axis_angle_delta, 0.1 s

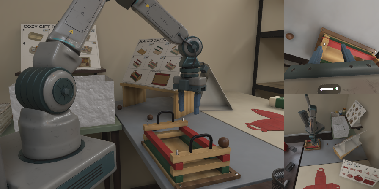R 457 -251 132, -1 -1 -100, -28 -96 1, 52. Base. Camera -311 -479 350, 86 47 -20, 48 -88 -2

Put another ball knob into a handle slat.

position: 1.6 2.6 -0.4; rotation: 0.02 0.01 1.00 21.0
base: 0.0 0.0 0.0
